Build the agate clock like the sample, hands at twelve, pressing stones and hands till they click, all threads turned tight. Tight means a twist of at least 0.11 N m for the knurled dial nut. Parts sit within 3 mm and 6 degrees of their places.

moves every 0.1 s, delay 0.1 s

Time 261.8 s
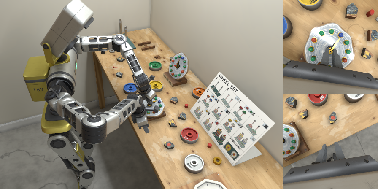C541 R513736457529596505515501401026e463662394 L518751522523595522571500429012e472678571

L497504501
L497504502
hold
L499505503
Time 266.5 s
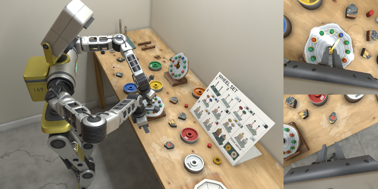C541 R512736457529596505515501401026e462662394 L518751523524595522571498430012e472678572

hold
hold
hold
L500495501
L499484502
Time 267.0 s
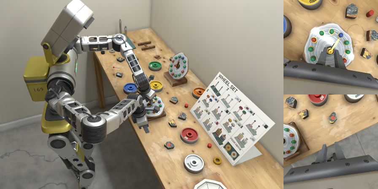C541 R513736457529596505515501401026e462662394 L518751523524595522571498430024e472678572

L493478510500501499497
L484484525500504499500
L476495539501505499500
L472502545501506499500
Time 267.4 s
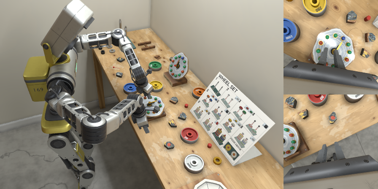C541 R513736457529596505515501401026e462662394 L514744530526594521568497427021e471674579

L471505545501506499500
L471506545501506499500
L471506545502506499500e471496543
L471506546502506499500e467496541
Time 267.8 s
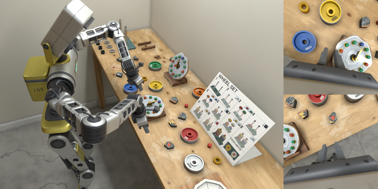C541 R513736457529596505515501401026e462662394 L502746549530593520562497421021e461672600

L471506545501506499500e462498540
L471506546501506499500
L471506546502506499500
L471506545502506499500
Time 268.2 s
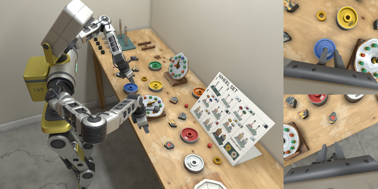C541 R513736457529596505515501401026e462662394 L490748569534592518554497416021e445671618

L471506545501506499500
L472506545501506499500
L471506546502506499500
L471505546502506499500
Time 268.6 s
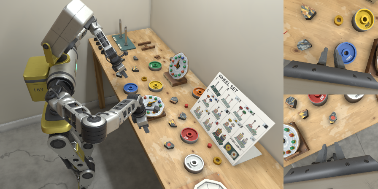C541 R513736457529596505515501401026e462662394 L477751588537591517546497411021e419675631

L471505546501506499500
L471506546501506499500
L471506546502506499500
L471506545502506499500
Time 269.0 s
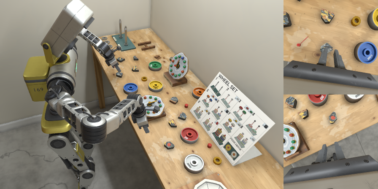C541 R512736457529596505515501401026e462662394 L465753608541590515538498407021e386681633

L471506544501506499500
L473505542501506499500
L477504537502505498500
L483503528502504499500
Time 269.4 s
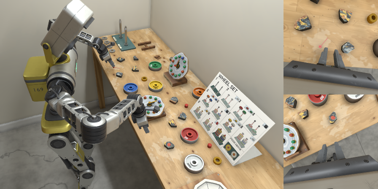C541 R512736457529596505515501401026e462662394 L455755624543589512530499405021e364682625

L489502518501503500500e488500493
L495501508e496501497
Le499502499
hold
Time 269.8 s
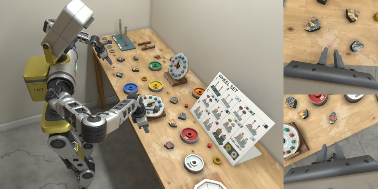C541 R513736457529596505515501401026e462662394 L450756633545589512526500403021e358681622

hold
L500500500
L500501500
L503506502500502500500
L506513504500504500500
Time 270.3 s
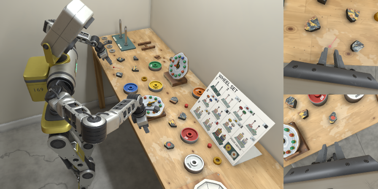C541 R513736457529596505515501401026e462662394 L450756632545589512526500404021e358681622

L508518505500503500500
L509519504500502500500
L508516502
L507512501
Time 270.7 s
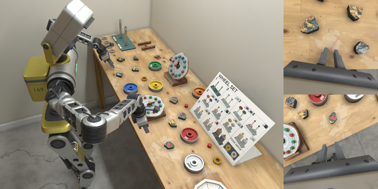C541 R513736457529596505515501401026e462662394 L453763634545589510522500403021e364681625

L504507501
hold
hold
L500500499500500500479
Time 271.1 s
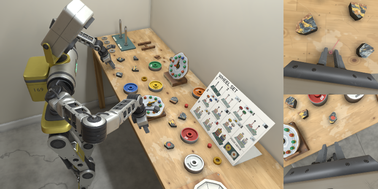C541 R513736457529596505515501401026e462662394 L455766635545589510522500402021e367681627

hold
hold
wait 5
L499500500
hold
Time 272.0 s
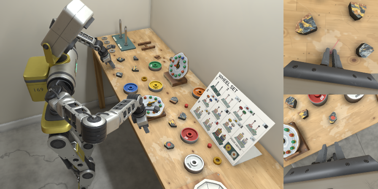C541 R513736457529596505515501401026e462662394 L455766634545589510522500402010e367681627

hold
hold
L501487500
L503475497
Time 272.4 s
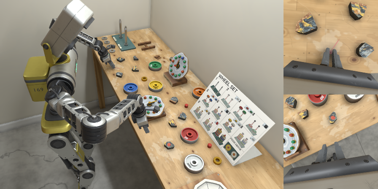C541 R513736457529596505515501401026e462662394 L454766634545589510522500402010e367681627

L509473483500497500500
L518479468500495500500
L526485458500494500500
L528490454500493500500
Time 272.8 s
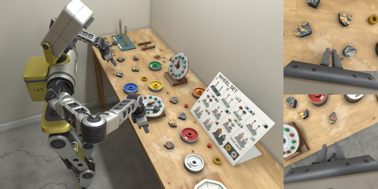C541 R512736457529596505515501401026e462662394 L460755625545589512527500404010e367681627

L528492453500493500500
L528493453500493499500
L528493453499493499500
L528493453499492500500
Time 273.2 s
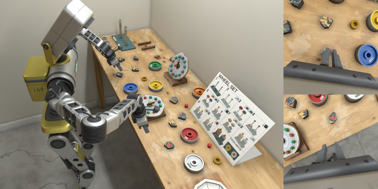C541 R512736457529596505515500401026e462662394 L470752608544589516535500406010e387680633

L528493452499492500500
L528493452500493500500e577493488
L528493452500493500500e574492479
L529492452499493500500e568494473
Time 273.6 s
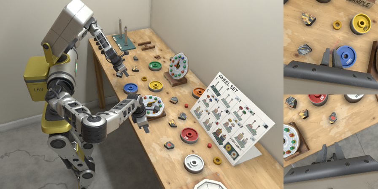C541 R513736457529596505515500401026e463662394 L483749585541589521546500411010e419678631

L528493452499493500500e563497465
L527493452500493500500
L528492452500493500500
L528492452500493500500
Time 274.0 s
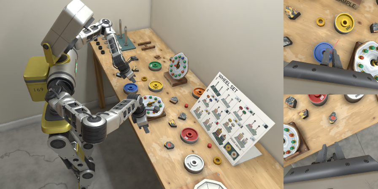C541 R513736457529596505515500401026e463662394 L495746564538589525555500417010e446676617

L528493453500494499500
L527493453499494499500e533500452
L527492452499493500500e529497450
L528492452500493500500
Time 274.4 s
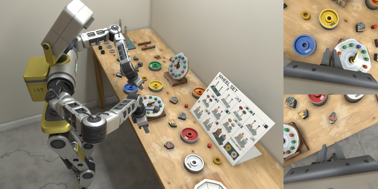C541 R513736457529596505515500401026e462663394 L507743544536589529563500423010e463676597

L527495454500494500500
L524499459500495499500
L517505471500496499500
L509512484
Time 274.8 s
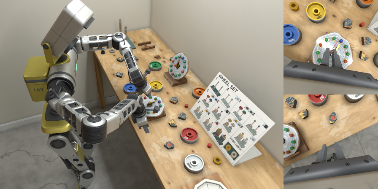C541 R513736457529596505515500401026e462662394 L517741525533589532570500429010e472677575

L504510495
L502504499
L501500500500499500500
L500500500
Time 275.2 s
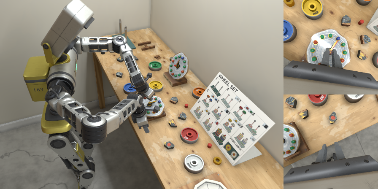C541 R513736457529596505515500401026e462662394 L519744523533589533571500430010e473680570

L500500501500500500500
hold
L500501501
L500504500500501500500
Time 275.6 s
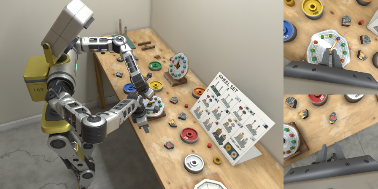C541 R513736457529596505515501401026e462662394 L519744523533589533571500430010e473680569

L500507501
L500508501500501500500
L500507500
L500505500
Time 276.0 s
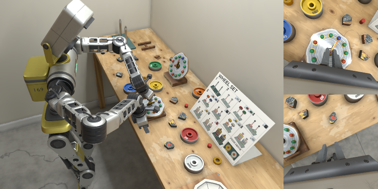C541 R513736457529596505515501401026e462662394 L519747523533589532570500429010e472681570

hold
hold
L501502498
L502503497
L502503499
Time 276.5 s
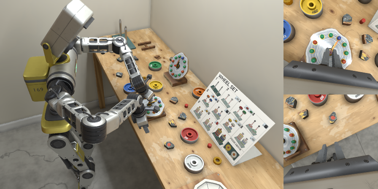C541 R512736457529596505515501401026e462662394 L519747523533589533570500429010e472681569

L501503503
L499503503
L498503503
L497503500
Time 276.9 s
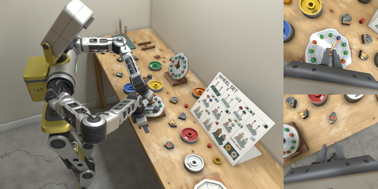C541 R512736457529596505515501401026e462662394 L519747523533589532570499429010e472682570

L498503498
L501503498
L502503499
L502503501
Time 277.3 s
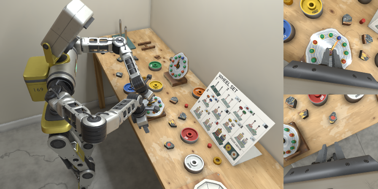C541 R512736457529596505515500401026e463662394 L519747523533588533571500429010e473682569

L500503503
L499503502
L498503501
L499503499
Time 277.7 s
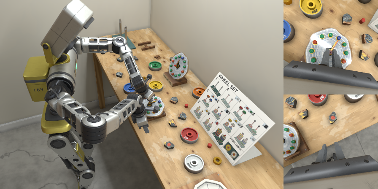C541 R512736457529596505515501401026e462662394 L519747523533589532570499429010e472682570

L500503499
L501503500
L502503501
L501503501
